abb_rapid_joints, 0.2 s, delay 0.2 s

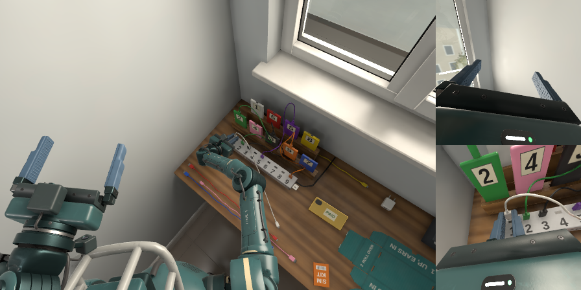R joints 76 8 -123 52 39 -74 -57, 655 -235 80, 56 -64 -53, -75 -66 0, 15. L joints 148 17 -63 98 -110 100 -122, 323 -1 802, 97 -20 -11, 22 95 21, 110. Torso joints 490. Base. Camera 120 -249 1142, 43 8 -90, -13 -98 -15
T_ROB_R: MoveAbsJ [76.4,8.5,-123.1,52.1,39.3,-74.1,-57.2], vmax, fine, tool0;
T_ROB_R: g_MoveTo 14.8;
T_ROB_L: MoveAbsJ [147.5,16.9,-63.0,98.1,-109.8,99.7,-121.6], vmax, fine, tool0;
T_ROB_L: g_MoveTo 110.0;
Set_torso [489.7];
Set_base [0.0,0.0,0.0];

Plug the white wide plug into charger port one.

T_ROB_R: MoveAbsJ [75.1,7.6,-123.4,50.0,38.9,-73.0,-57.7], vmax, fine, tool0;
T_ROB_R: g_MoveTo 0.1;
Set_base [0.2,0.0,0.0];
